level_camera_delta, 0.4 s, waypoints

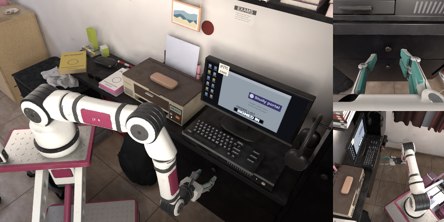R 172 964 648, 60 37 71, 76 0 -65, 60. Camera 1675, 0 67 74, 100 -1 0

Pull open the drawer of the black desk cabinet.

R523516530500500500489
